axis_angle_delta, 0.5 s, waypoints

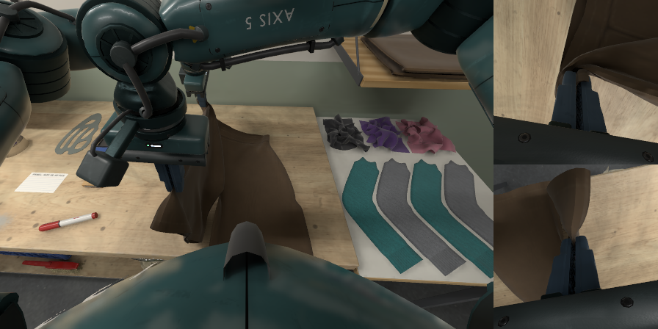R 295 115 922, 0 10 -99, 0 99 10, 3. L 670 137 835, 25 4 -97, -97 5 -25, 3. Base. Head 0 49. Camera 107 0 1185, 65 0 -76, 0 -100 0

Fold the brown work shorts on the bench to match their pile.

right position: -0.2 -5.7 -1.0; rotation: -0.93 -0.01 0.38 3.9; gripper: 0.0
left position: 0.1 -4.6 -0.7; rotation: -0.78 -0.59 0.23 5.4; gripper: 0.0
base: 0.0 0.0 0.0
